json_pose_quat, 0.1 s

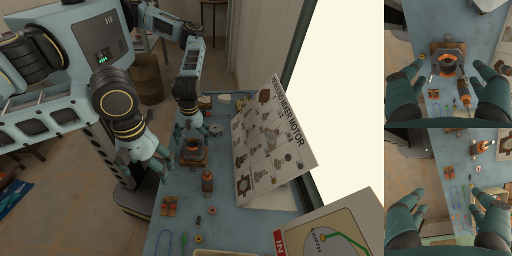R 402 -300 251, 0 0 -100, 100 6 0, 86, tips 19 -51 131, 19 51 131, -19 51 131, -19 -51 131. L 423 -70 124, 0 -1 -100, 97 25 0, 90, tips 19 53 131, 19 -53 131, -19 -53 131, -19 53 131. Base. Camera 611 -478 619, -29 65 -70, 94 34 -7
{"right": {"position": [0.402, -0.300, 0.251], "rotation": [0.000, -0.685, -0.729, 0.000], "gripper": 0.086, "thumb": [0.019, -0.051, 0.131], "index": [0.019, 0.051, 0.131], "middle": [-0.019, 0.051, 0.131], "ring": [-0.019, -0.051, 0.131]}, "left": {"position": [0.423, -0.070, 0.124], "rotation": [0.001, 0.612, 0.791, -0.003], "gripper": 0.090, "thumb": [0.019, 0.053, 0.131], "index": [0.019, -0.053, 0.131], "middle": [-0.019, -0.053, 0.131], "ring": [-0.019, 0.053, 0.131]}, "base": [0.000, 0.000, 0.000]}

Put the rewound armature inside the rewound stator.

{"right": {"index": [0.019, 0.052, 0.130], "middle": [-0.019, 0.051, 0.132], "ring": [-0.019, -0.051, 0.132]}, "left": {"position": [0.424, -0.070, 0.166], "rotation": [0.000, 0.613, 0.790, -0.003]}}
